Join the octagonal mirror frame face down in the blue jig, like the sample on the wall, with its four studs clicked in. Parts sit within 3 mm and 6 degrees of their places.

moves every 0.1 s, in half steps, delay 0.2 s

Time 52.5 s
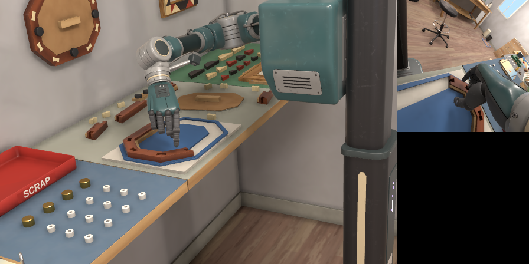C522 R469632569501600497509497400030t515516624i515578625m506543574r490540566l478539559e519587654

R494500620498558501500
R493500618500558500500
R493500618500556500500e592482538
R493500618500556500500
R492500621502558499500
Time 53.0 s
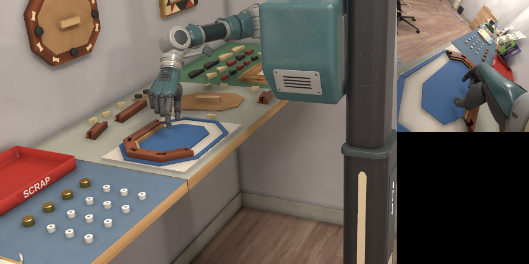C522 R468632602499600496458496409030t515516624i515578625m506543574r490540566l478539559e545584669

R491500619500558500500
R491500619501558502500
R493500618503556501500
R494498620502556499500e548484506
R493498618500558500500e540484504
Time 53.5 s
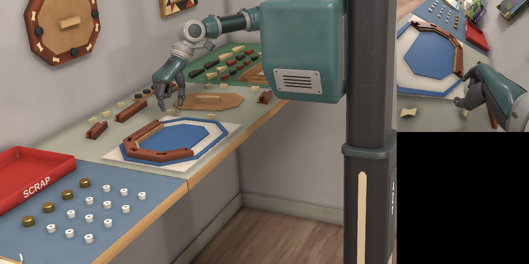C522 R466633635497600497418496444030t515516624i515578625m506543574r490540566l478539559e564581673

R491498619501558502500e527486503
R493500618503556501500
R493498618503556501500
R492498621503558501500
R491498619503558501500
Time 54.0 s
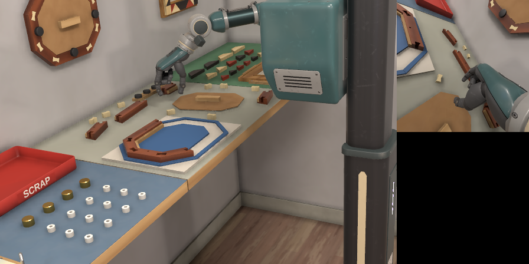C522 R464633668496600499400496493030t515516624i515578625m506543574r490540566l478539559e571578673

R492500616502556499500
R492502609502552499500
R493504597503548501500e474498499
R493506571503536501500
R497508541503522501500
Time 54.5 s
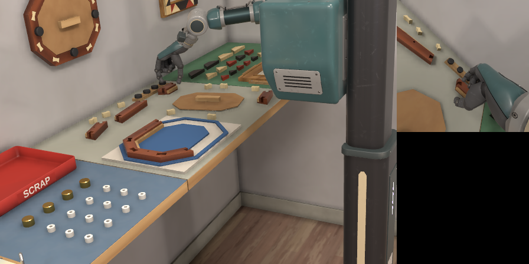C522 R462633699496600502410496542030t515516624i515578625m506543574r490540566l478539559e567578673

R497506515
R499502503500502500500
R501498497
hold
hold
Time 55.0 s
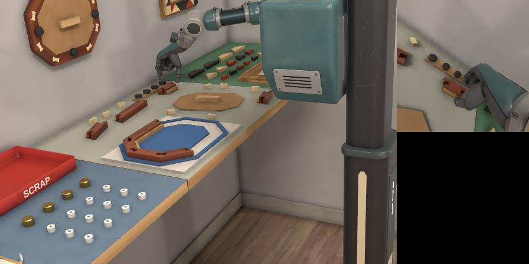C522 R461635705496600503414495551030t515516624i515578625m506543574r490540566l478539559e565578673

hold
R497508490
R494518485
R495524487
R498526492t500503500i500498500
R500522496t500505500i500495500
R500514496t500505500
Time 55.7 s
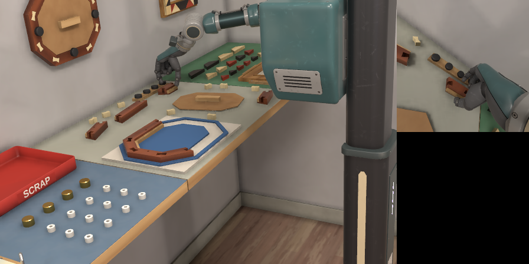C522 R460639704496600503414495551030t515516624i515578625m506543574r490540566l478539559e563580673

Rt500505500i500496500
Rt500504500i500496500
Rt500504500i500496500
Rt500504500i500496500
Rt500502500i500499500
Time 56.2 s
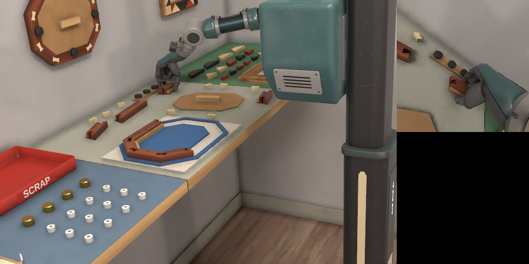C522 R460642703496600503414495551020t515523624i515572625m506543574r490540566l478539559e563581673

Rt501507499i501494499m500500498r500500498l501500499
Rt501512497i502488497m500500497r500500497l501500497
R501486497t501513497i502486497m500500497
R502470496t500514496i501485497m500500497r500500497
R502452492t501514497i501486497m500500497r500500497l501501498
R501444483500504500500m500500497l501501498
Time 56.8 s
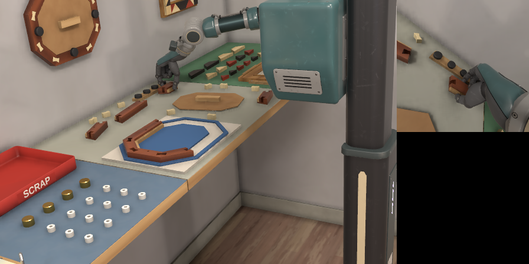C522 R460639703496600503414495551017t515525624i516571625m506543571r490540563l479539557e564580673

R502456457499510498500m500500497r500500497l500501498
R506478431498516497500
R507492403498524497500m500500497r500500497l500500498e498492501
R509498385497530495500
R508500377495530496500m500500497r500501498l500501498
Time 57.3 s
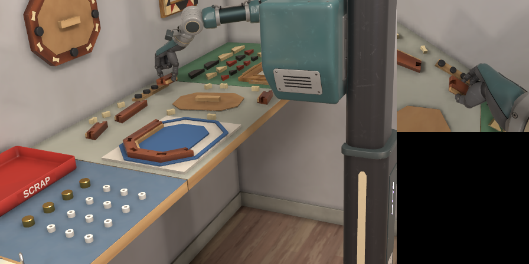C522 R461630687498600502423497563017t515525624i515571625m506543566r491540559l479540553e565577673

R509500374495530496500
R509500374494532494500
R510500376494532494500m500501499r499501499l500501499
R510500376494532497500e430510483
R510500376494530497500e421510477
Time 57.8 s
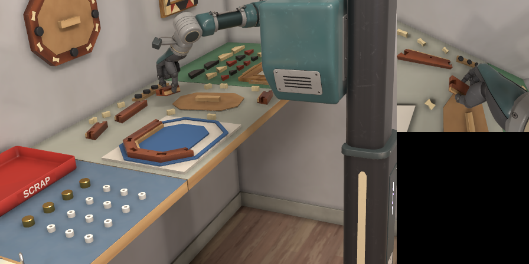C522 R463630657500600498442502581017t515525624i515571625m506544563r490541557l478541552e554580672

R509500374494530494500m500501500r500501499e413516470
R508500377492530495500e409510463
R508502388494528497500e416492464
R509506409496524498500e426478465
R507510438496516498500e451480476
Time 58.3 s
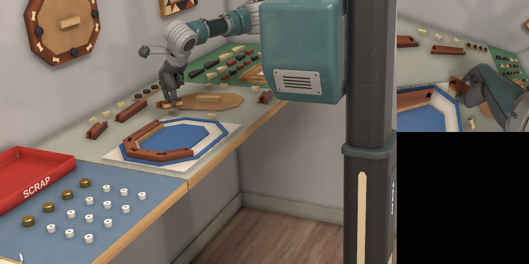C522 R466630626500600493467507594018t515525624i515571625m506545563r490542556l478542551e532581664

R503510466497508499500e477492488
R502506487e494496497
R501502495
R500498496499500498500
R500498496
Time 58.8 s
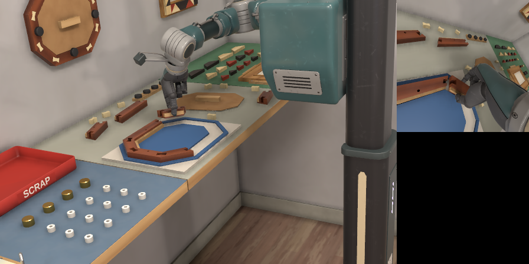C522 R466632617500600491474509596018t515525624i515571625m506545563r490542556l478542551e525578661

hold
R502500499
R502502499502500499500e497492499
R501508497501502497500e495486499
R498514497e494488497
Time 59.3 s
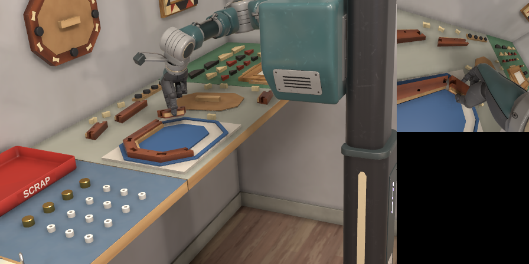C522 R467632617501600491474509596018t515525624i515571625m506545563r490542556l478542551e525577660

R501518497e496494498
R502520499e500498500
R500516500e501494502
R498512501e496488498
R496506500e498486501
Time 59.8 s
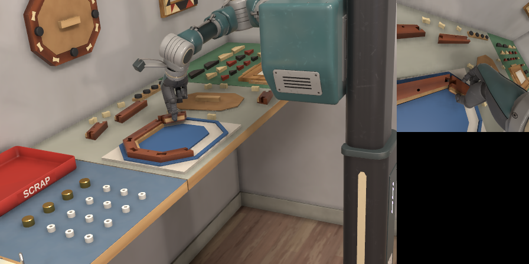C522 R466637617502600491475510596018t515525624i515571625m506545563r490542556l478542551e524575660

R494502501e497488499
R493500504e500498500
R496500505504500502500
R499500503508500502500
R501502497514500504500
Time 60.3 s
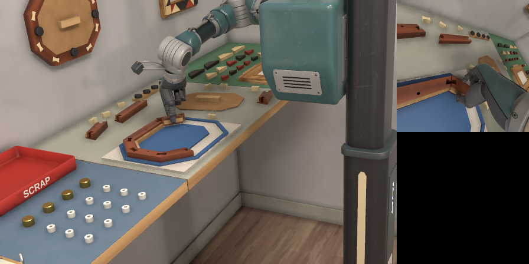C522 R465638619501600491475509596018t515524625i515570625m506545563r490542556l478542551e523573660

R501504495518500503500e477488485
R503504494514500504500e476476484
R501502495508500502500
hold
hold
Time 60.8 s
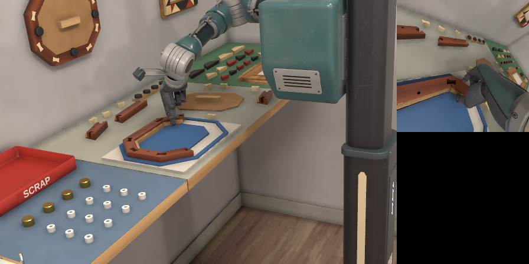C522 R465639618499600502475498597018t515524625i515570625m506545563r490542556l478542551e519570657

hold
Rt501508499i501494499
Rt500499500i500499500
R501498497i500501500
Rt500499500i500502500
Rt500498500i500502500
Rt500498500i500503500
Rt500494499i500505500m500499504r500500503l500498502
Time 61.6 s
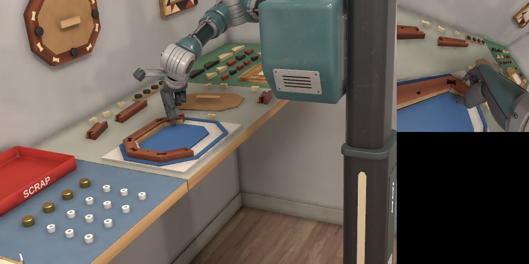C522 R465639618499600502475497597022t516521625i515572625m506545563r490542556l478542551e519570657

Rt500496499i500503500m500500506r500499504l500499503
Rt500497500i500502500m500500506r500497505l501498506
Rm500500506r500499506l500500504
Rm500499505l500500502
Rm500499504r500501503l500500502
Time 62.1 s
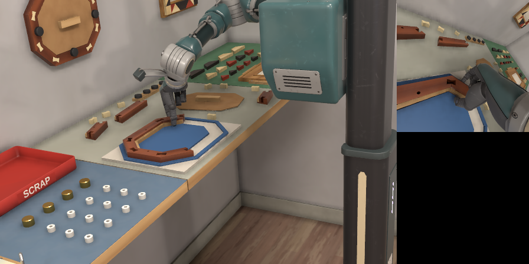C522 R465639618499600502475497597029t515516625i515576625m506545570r490540562l478540556e519570657

Rr500500502
R502498496
Rl500500501
Rr500500501
hold
R501494497t500498500i500503500l501499501
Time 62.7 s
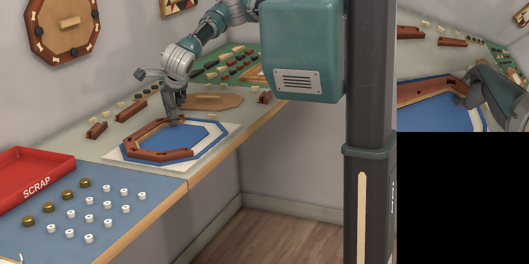C522 R465639618499600502475497597028t515516625i515576625m506544574r490540566l478540559e519570657

R501482497
R497472502502498499500e502478503
R491470508502492499500
R475476524500482496500
R456488547500468493500
R439496566503456489500e531478521
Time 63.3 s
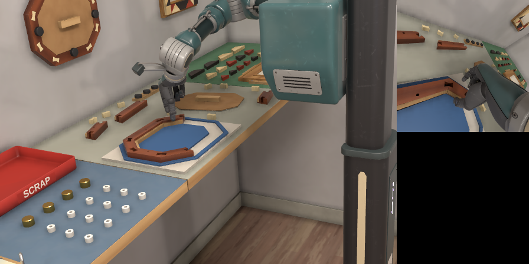C522 R462633620500600503468497595032t515515625i515579625m506544574r490540566l479539560e520566658

R429500577505446488500e525478515
R423498583505442488500e525488515
R423498585507442489500e518494510
R425500581508444490500e510498506
R430502574509446492500e500502500
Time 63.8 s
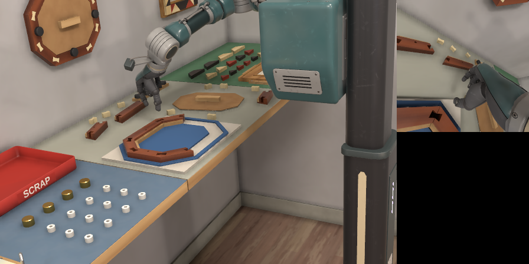C522 R446633639509599508432501573032t515515625i515579625m506544574r490540566l479539560e526561662

R445506560509456495500e494506497
R463508540505470497500
R480508521503484501500
R491504505501494502500
R499500498
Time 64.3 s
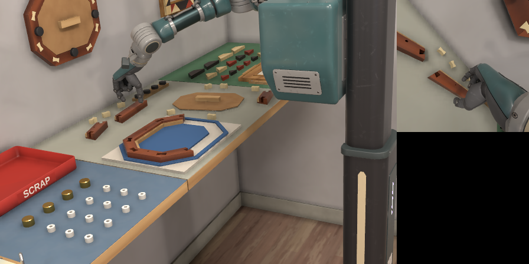C522 R432634656511598518410503542032t515515625i515579625m506544574r490540566l479539560e526562661

hold
hold
R499508491
R496518486
R496526486
R498526489t500504500i500497500
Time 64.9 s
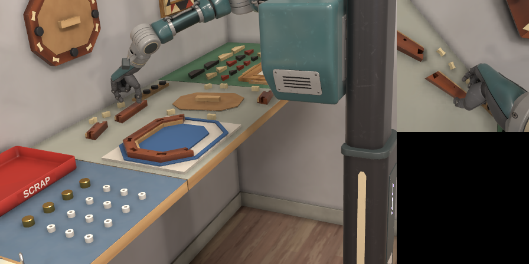C522 R431636656510598518409502541032t515515625i515579625m506544574r490540566l479539560e525564661

R501522495t500506500i500495500
R501514497
Rt500505500i500495500
R501502497t500505500i500495500
Rt500505500
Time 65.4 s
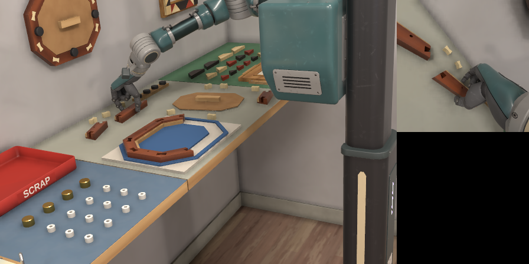C522 R430641654510598518409502541024t515520625i515575625m506544574r490540566l479539560e524566660

Rt500505500i500495500
Rt500503499i500497499
Rt500508498i501492498m500500498r500500498l500500498
Rt501513497i502487497m500500497r500500497
Rt501514496i502486497m500500497l501500497
R501496497t501514496i501486497m500500497r500500497
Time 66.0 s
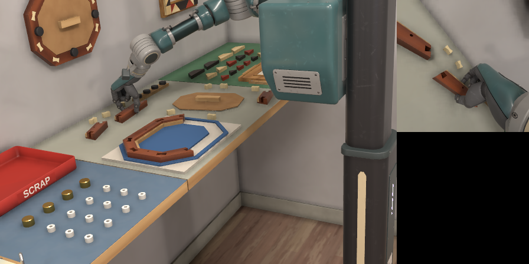C522 R430642654510598518409502541018t515524625i516571625m506544573r490540565l479539559e524567660

R501484497m500500497r500500497l501501497
R501470495t501514497m500500497r500500497
R506454490m500500497r500500497l500500498e503472501
R514446480m500500497r500500497l500500498
R531458458503502501500
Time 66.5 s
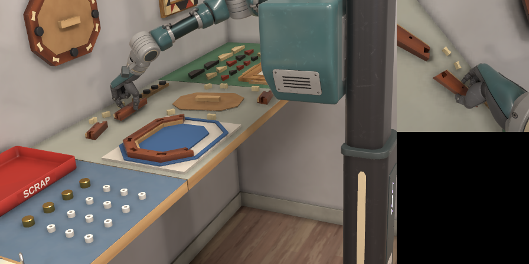C522 R430638654510598518409502541017t515525624i515570625m506544568r490540561l479540555e524563660

R549478434501502502500m500500497r500501497l500501498
R564492411501504502500
R574498398502504503500e506490503
R578500391502504503500m500501499r499501499l500501499
R580500392502504503500
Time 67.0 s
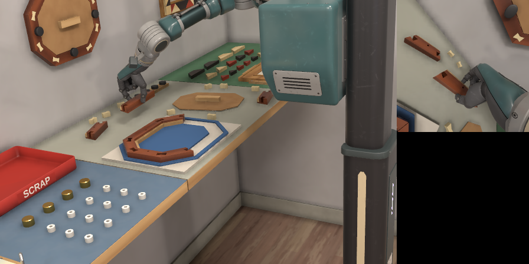C522 R442630638508598519410499543017t515525624i515570625m506544564r491541557l479541552e528559662

R580502392501504502500e475502485
R579502393501504502500r500502499e462502476
R578500391501504502500e449506465
R579500390501504502500e439514452
R579500390502504503500e429516442
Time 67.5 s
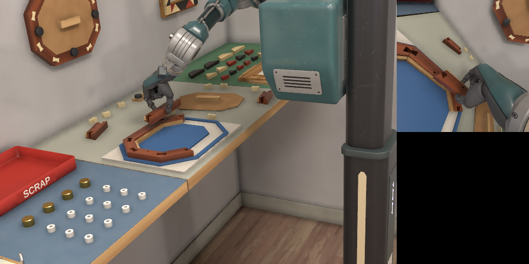C522 R463630610505598520412495546018t515525624i515570625m506545563r490543556l478541551e520559657

R579502393504504502500e416498417
R570502403503504501500e419490411
R558508417503504501500e430488409
R541510443e452484426
R523510468500502500500e474486455
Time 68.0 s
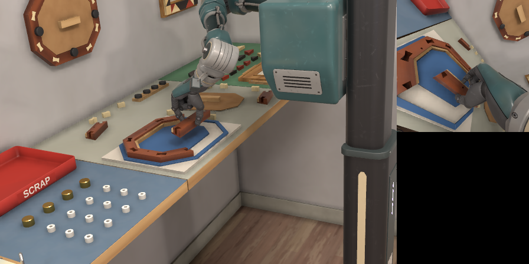C522 R482630584502598521414491549018t515525624i515570625m506545563r490543556l478541551e500559637

R511506487
hold
hold
hold
R500504496503498501500
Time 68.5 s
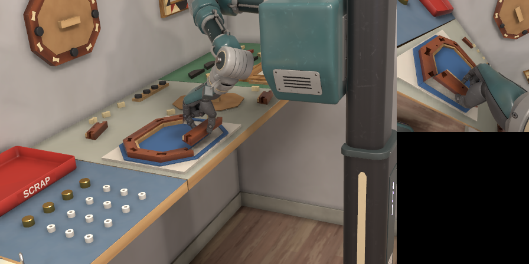C522 R487632578502598521414491550018t515525624i515570625m506545563r490543556l478541551e497557631

R500508493504496502500
R501514495
R501520497
R501520497t500513497
R502516496
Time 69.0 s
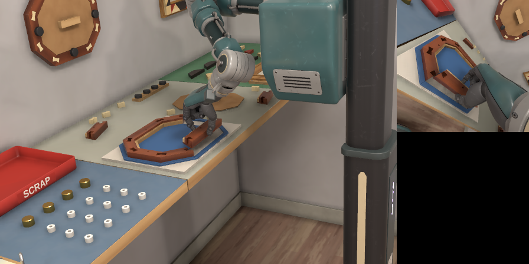C522 R487634577501597523413489549018t515525624i515570625m506545563r490543556l478541551e496559629

R503512494
R503508494
R504502491
R505500488
R506500490499500498500
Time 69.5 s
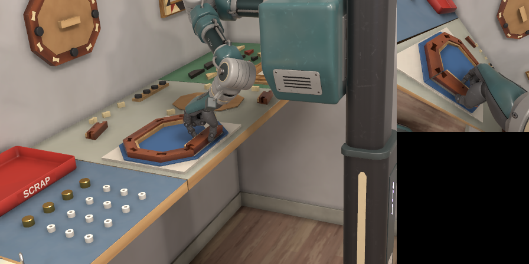C522 R487638576501597523413489549018t515525624i515570625m506545563r490543556l478541551e495562627

R505502492497500495500
R501502497493500488500
R497504499491500485500
R497504499493500488500e513492525
R497502499496500493500i503484496
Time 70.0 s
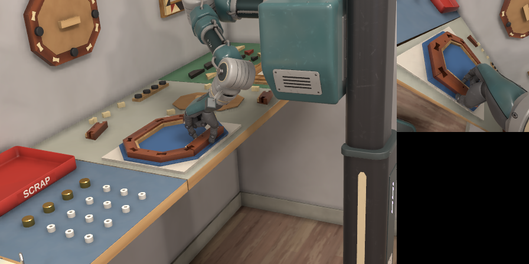C522 R487639575508598518413497549017t515526624i515571625m506545563r490543556l478541551e496563630

R499500498
hold
hold
Rt500509498i501489498
Rt500503499i500496499
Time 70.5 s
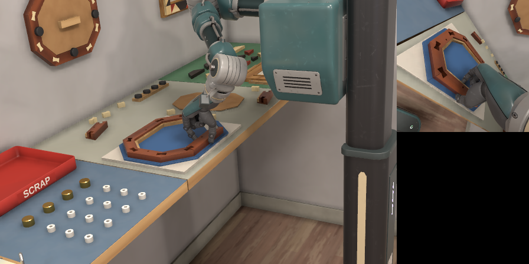C522 R487639576510598517413501549018t515524624i515571625m506545563r490543556l478541551e497562632

R501500497t500499500i500501500
Rt500499500i500502500
Rt500499500i500502500
Rt500498500i500502500
Rt500494500i500505500m500500502r500499501l500499501
Ri500506500m500499506r500499502l501498503
Ri500506500m500500506r500498506l500498505
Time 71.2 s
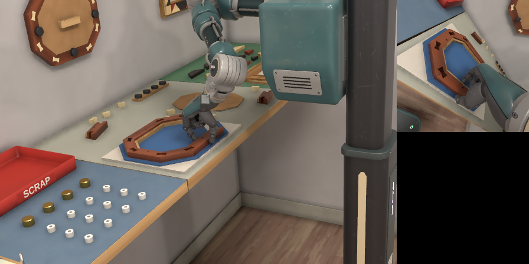C522 R487639575510598517413501549023t515521624i515574625m506545563r490543556l478541551e497562632

Ri500504500m500500506r500499504
Rm500500505r500497504
Rm500499504r500498503l501500502
Rm500499503r500499503
Ri500499500r500500502l501500502
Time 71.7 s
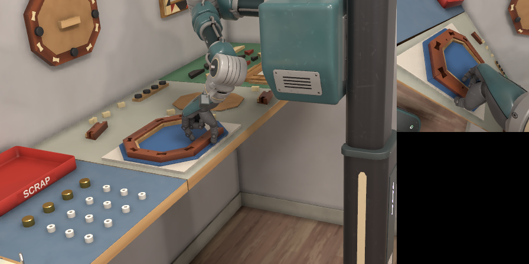C522 R487639576511598517413501549030t515517624i515580625m506544573r490539562l478539556e497562632

Ri500498500m500500501r500500502l500500502
Rr500500502
Rr500501501
R501496497t500497500i500502500r500501501l500500501
R501486497
R499476498i500501500
R490470503500498500500
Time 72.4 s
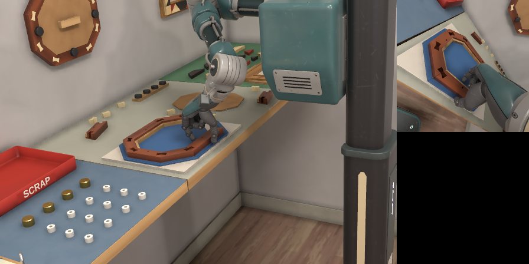C522 R487638576510598517413501549031t515515624i515580625m506543574r490540566l478539560e497561632

R477472512498496501500
R451482527497494502500
R424494545494492501500e542478552
R402498558492490502500e550482561
R389500563491488505500e549492555
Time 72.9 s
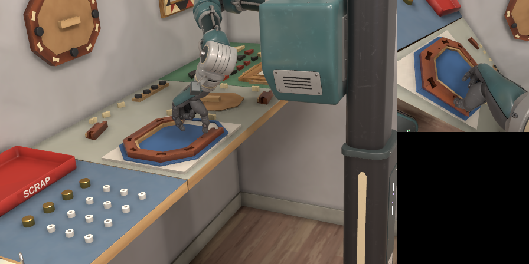C522 R477632581509598515411502545032t515514624i515580625m506543574r490540566l478539560e503555640

R384500566491488505500e543498545
R382498567491488505500e530508531
R381498566491486505500e520512523
R381500566491486505500e510516513
R382500567491488505500e499520503
